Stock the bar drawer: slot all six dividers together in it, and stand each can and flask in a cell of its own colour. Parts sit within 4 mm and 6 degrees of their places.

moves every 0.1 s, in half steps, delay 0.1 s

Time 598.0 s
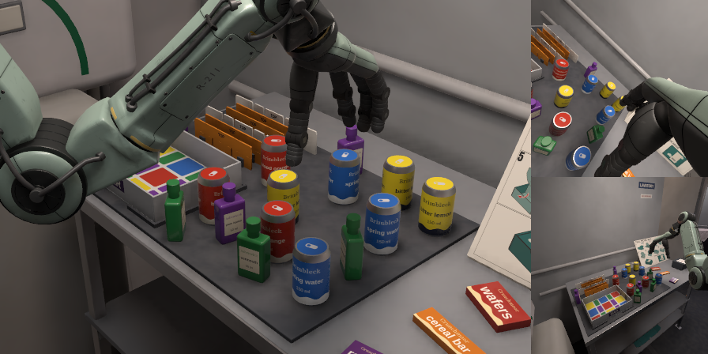C529 R518605470500600500563500578115t519487648i527625649m505626650r484626645e435601438

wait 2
Ri501500500m501500500r500488501
Ri502500500m502500500r500451492
Ri503500500m502500500r502430465
Rm502500500r503441438
Rr504472445
hold
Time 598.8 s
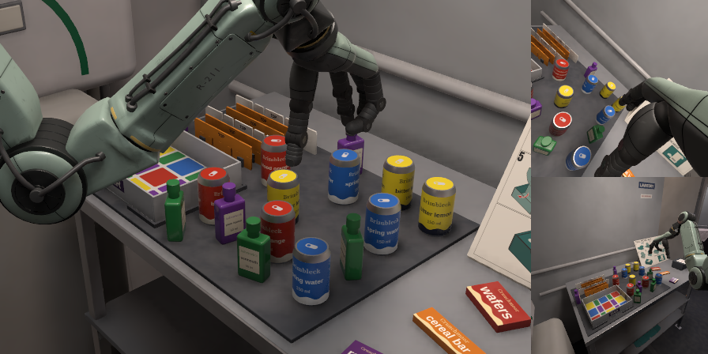C529 R518605470500600500563500578115t519487647i530625649m508626650r486550597e435601438

Rr500500491
hold
B501500504
B503500515
B506500530
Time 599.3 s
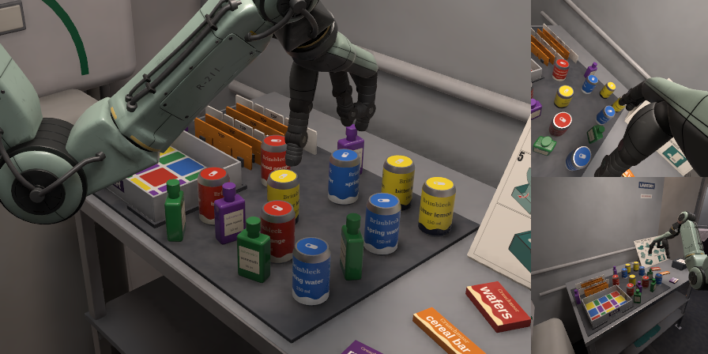C529 R517605471500600500562500578115t519487647i530625649m508626650r487548580e435601440

R499500504 B508500543
B510500550
R499500504 B510501552
R499500502 B510500550
B508500542
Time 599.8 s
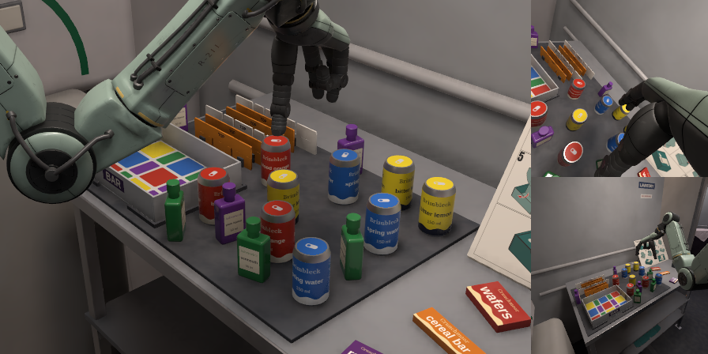C529 R509605499500600500548500588115t519487647i530625649m508626650r487548580e433601454

B506500531
B503500517
R501500496
hold
hold
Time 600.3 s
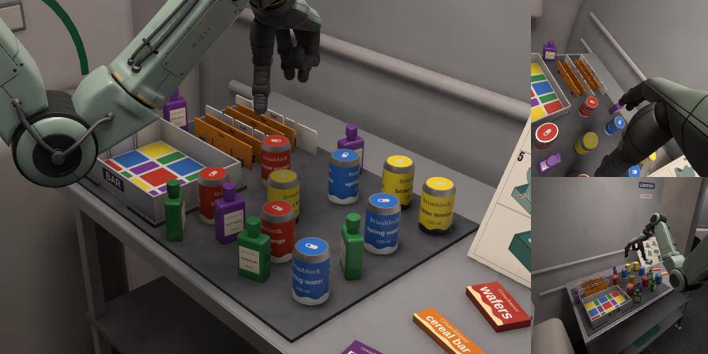C529 R504605511500600500541500591115t519487647i530625649m508626650r487548580e432601459

hold
hold
R499506512500502500500t500502501i500496501m500498500
R499510522t500505501i500492501m500495500
R500516533501504498500t500508501i500490500m500492500
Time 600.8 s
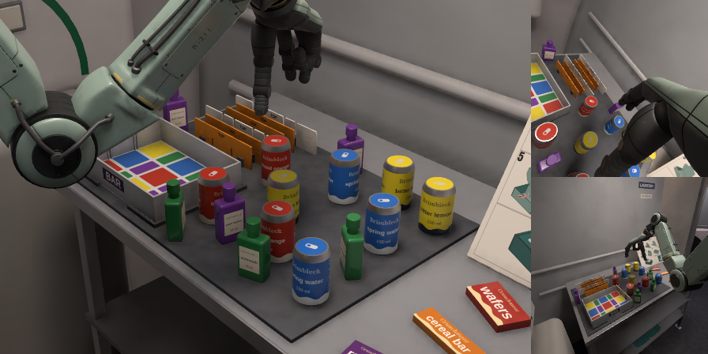C529 R504606511500600500541500591115t519487648i530624649m508625650r487548580e432601459

R500520543501506498500t500510501i500490500m500490500
R498524549500508500500t500510501i500490500m500489500
R499524552501508498500i500490500m500489500
R499524552501508498500t500505499i500489500m500489500
R499524552501508498500t500503498i500489500m500489500
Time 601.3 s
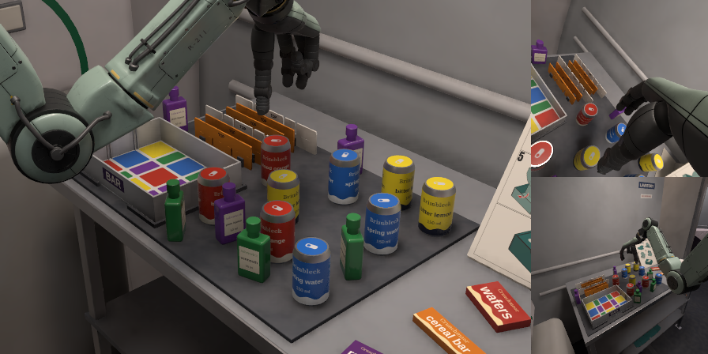C529 R504612525500600500547499588086t520502650i530605650m508609650r487548580e429601464

R499524552501506498500t500506499i500489500m500489500
R499524552501506498500t500508500i500489500m500489500
R499524554504508498500t500510500i500489500m500489500
R500524553504508498500t500511500i500489500m500489500
R499524552501508498500t500510500i500490500m500489500
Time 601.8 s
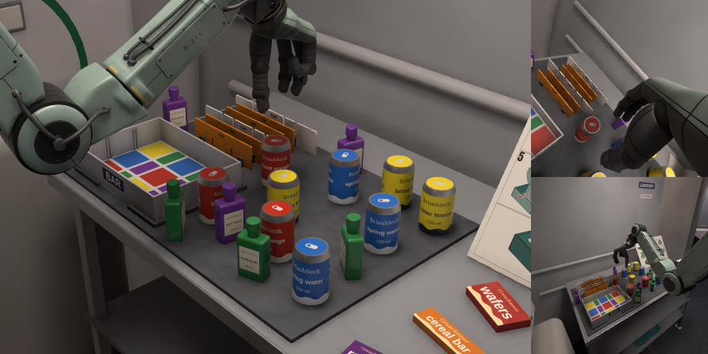C529 R504619540501600502553498585058t520512649i530588650m508591650r487548580e427601469

R499524552501508498500t500510500i500490500m500489500
R499524552501508498500t500510500i500489500m500489500
R499524552501508498500t500511500i500494500m500489500
R499524552502506497500t500511500i500494500m500495500
R499524552502506497500t500512500i500496500m500495500
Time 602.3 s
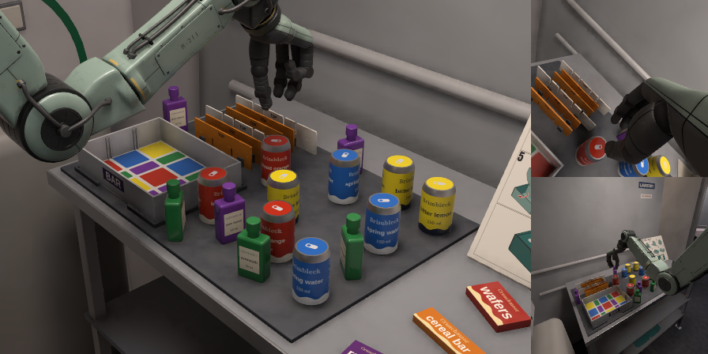C529 R503626554502600502560498580026t520528649i530573650m508574650r487548580e426599475

R500524553503508500500t500512500m500497500
R500524553503508500500t500504499i500497499m500497499
R499524552501508498500t501513496i499493498m500492497r500500497
R499524552501508498500t500503500i501500500m500499500r500500499
R497524553501506498500t500504499i500499499m500499499
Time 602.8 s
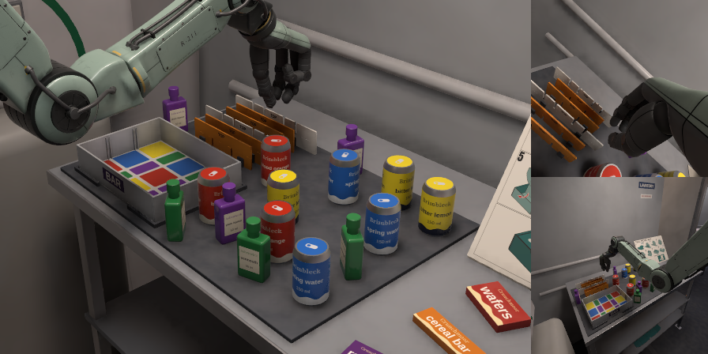C529 R503632567502600503565497576008t520541648i530567649m508568649r487549579e427597481

R499524552502506497500t500509497i499497498m500497498r500500498
R499524552502508497500t499499501i500502501m500502501r500500501
R499524552503508500500
R500524553503508500500
R500524553501508498500
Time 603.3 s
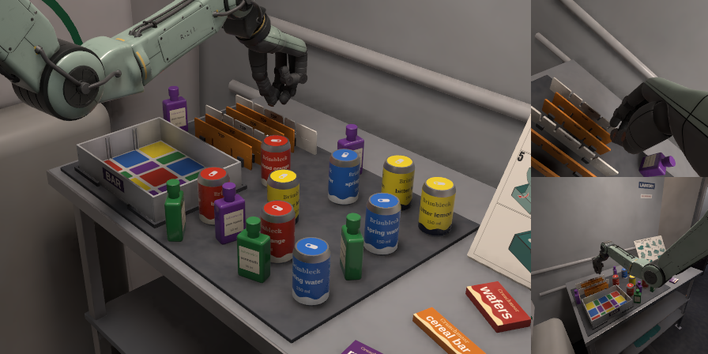C529 R503640583503600503570495571006t519544648i530569650m508569650r487548579e429590492

R499524552501508498500
R498524549501506498500
R500524543501506498500
R499522537501506498500
R501518526501504498500
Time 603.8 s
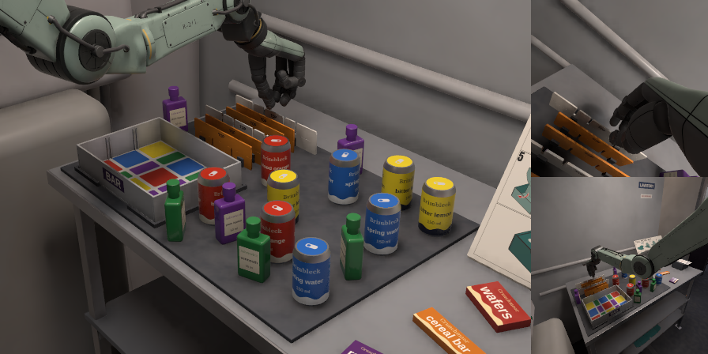C529 R503647597504600504575494566007t519543649i531569650m508569650r487548580e431581503

R500512517
R500508507
hold
hold
hold
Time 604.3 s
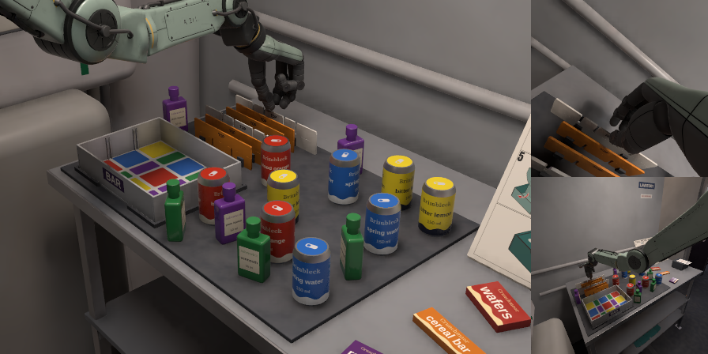C529 R503649600505600504576494565007t519543649i531569650m508569650r487548580e432579505

R498508499501502498500
R498518499
R498524499
R500522500t501503500i500497500m500498500
R500518500t501506500i500494500m500495500
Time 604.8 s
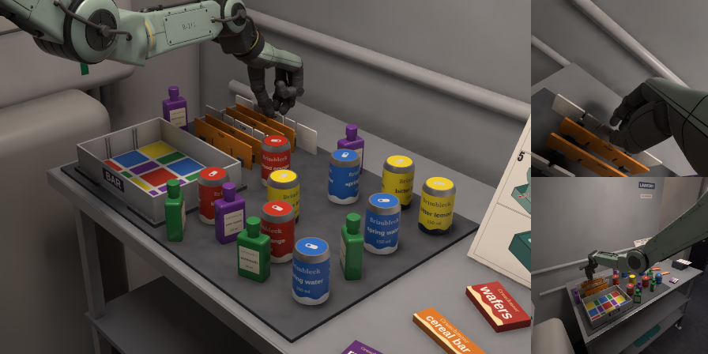C529 R503654600506600504576493564006t519544649i531569650m508569650r487548580e432578506

R500510500i500494500
Rt500505500i500495500m500495500
Rt500505498i499497498m500499499
Rt501512495i498494497m500496497r500500497
Rt502518493i498491496m499493496r500500496
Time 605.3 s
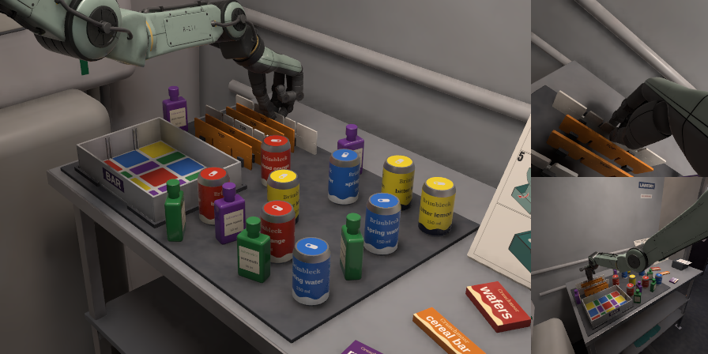C529 R503655600506600504576493564000t519547649i531565650m508566650r487548579e432578506

Rt502518493i498490496m499492496
Rr500500497
Rr500500497
Rr500500497
Rr500500497
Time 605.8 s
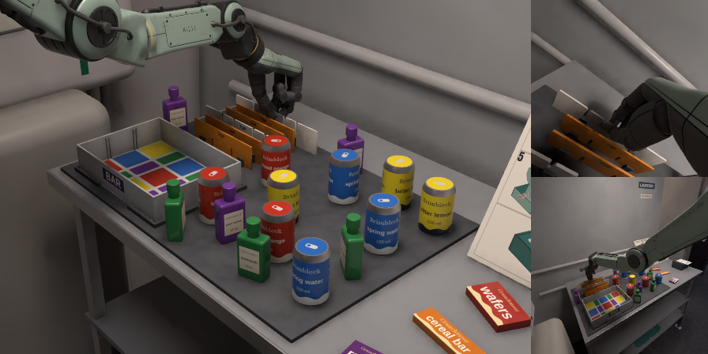C529 R503655600506600504576493564000t519548648i531564650m508565649r487549573e432578506

Rr500501497
hold
Rr500501497
hold
hold
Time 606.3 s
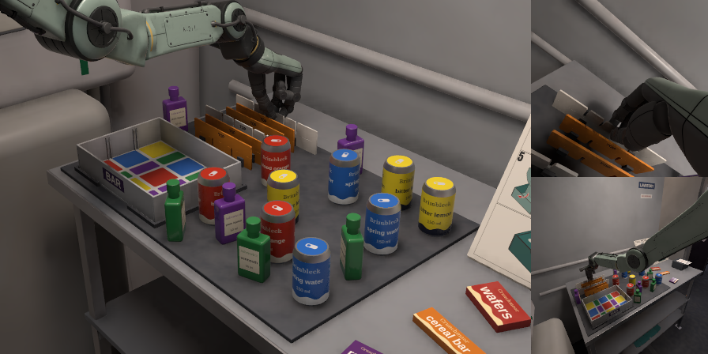C529 R503655600506600504576493564000t519548648i531564650m508565649r487550569e432578506

R500474500r500502499
R498448499
R489436492
R479436482
R467448470
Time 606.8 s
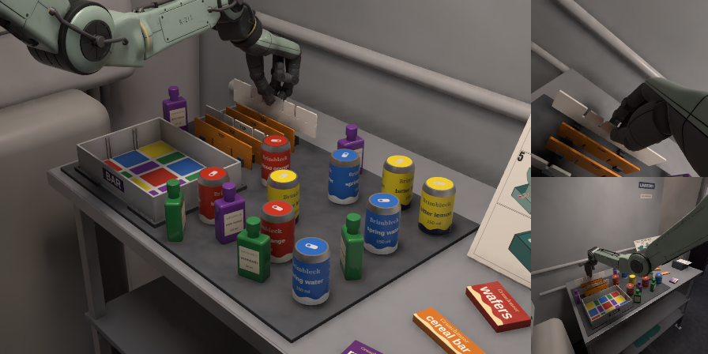C529 R501642598506600505576492564000t519548648i531564650m508565649r487552568e429584501

R455464461
R445474453
R439472449
R434472445497498500500
R429478438
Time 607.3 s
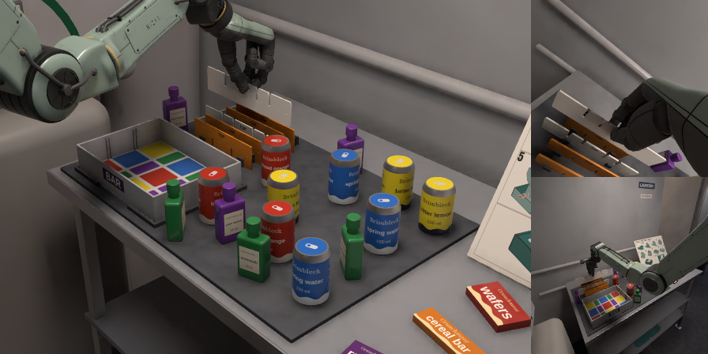C529 R486633585506600505576492565000t519548648i531564650m508565649r487552568e417597488

R424488435498500499500
R421502432
R422514431497500500500
R421518432
R424520435497500500500
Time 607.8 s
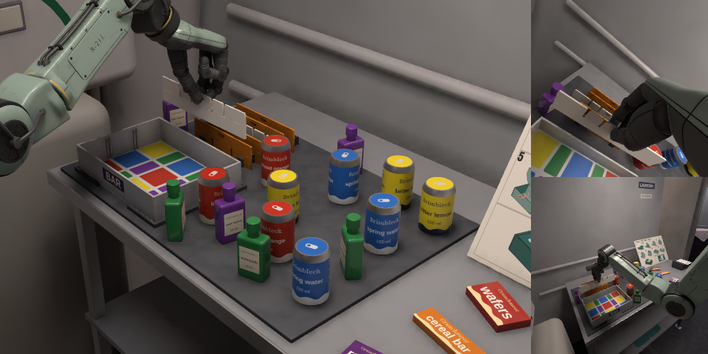C529 R464633566508600504576491565000t519548648i531564650m508565649r487552568e403607469

R440526447
R458530463497500500500
R479520482
hold
hold
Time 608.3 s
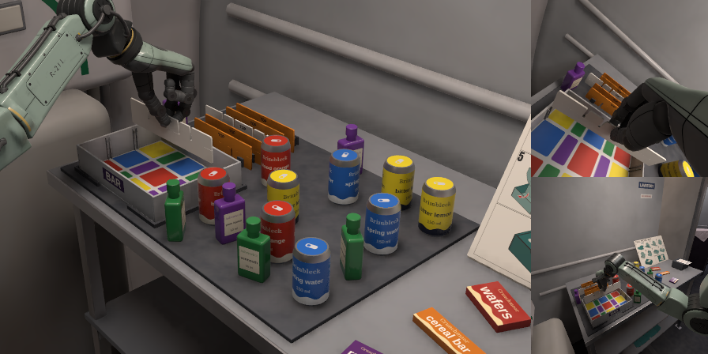C529 R455638558508600503576492565000t519548648i531564650m508565649r487552568e396610458

hold
hold
hold
R498502499
hold
